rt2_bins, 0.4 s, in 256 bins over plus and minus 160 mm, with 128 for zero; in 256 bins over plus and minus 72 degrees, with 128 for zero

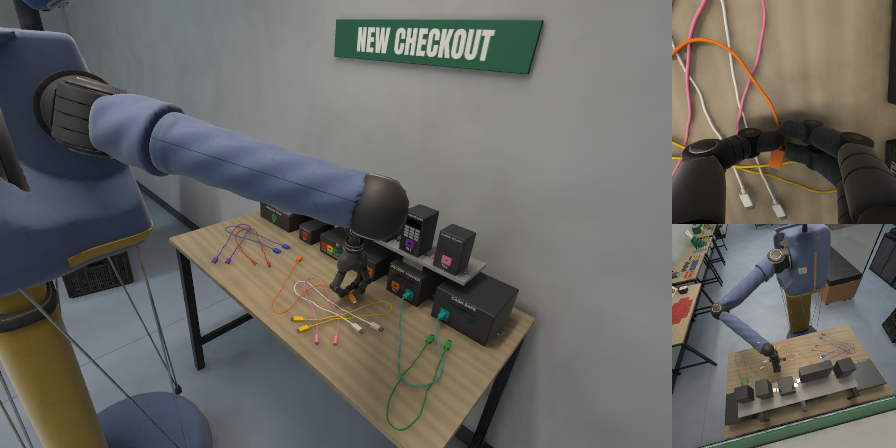R 648 -460 30, 0 0 -100, 96 -28 0, 0, tips 0 -14 158, 15 4 160, -15 12 160. Base. Camera -145 -1050 787, 68 58 -45, 67 -74 6

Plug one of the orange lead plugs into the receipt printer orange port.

0 137 104 150 128 128 184 255 128 128 128 128 128 128 128 128 128 128 128 128
